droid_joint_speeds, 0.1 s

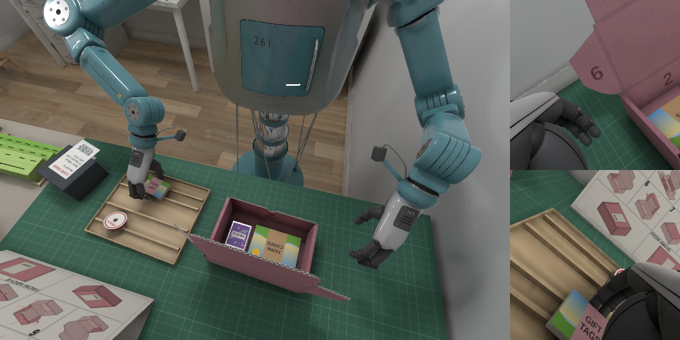R joints 52 64 -83 117 20 -64 87, 433 -306 28, 0 1 -100, 97 -24 0, 46, tips 15 17 124, 21 77 125, 4 77 125. L joints 32 37 -22 105 45 -75 25, 519 230 130, -3 -24 -97, -99 14 0, 59, tips 15 -9 124, 21 -84 125, 4 -84 125. Torso joints 377. Base. Camera 688 26 630, -51 -7 -86, -16 99 1

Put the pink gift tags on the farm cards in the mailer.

[0.10, 0.09, 0.08, 0.16, 0.16, -0.12, -0.09, 0.68, 0.000, 0.000, 0.000, 0.000, 0.000, 0.000, 0.000, 0.000, 0.000, 0.00, 0.00, 0.00, 0.00, 0.00, 0.00, 0.00, 0.38, 0.000, 0.000, 0.000, 0.000, 0.000, 0.000, 0.000, 0.000, 0.000, 0.000, 0.000, 0.000, 0.00]
